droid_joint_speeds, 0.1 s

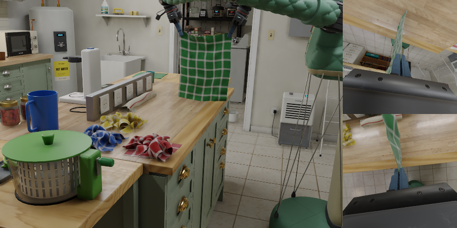R joints 111 12 -98 120 80 -82 104, 590 173 1298, 43 5 -90, 10 -100 -1, 2. L joints 105 31 -106 76 123 -103 -131, 859 181 1299, -43 -4 -90, 10 -100 0, 2. Torso joints 858. Base. Camera 304 2047 1400, 29 -91 -28, -95 -31 2

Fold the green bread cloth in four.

[-0.03, -0.02, -0.01, -0.02, 0.04, -0.07, 0.26, 1.00, -0.04, -0.10, 0.02, -0.03, -0.11, -0.07, -0.20, 1.00, 0.000, 0.000, 0.000, 0.00]
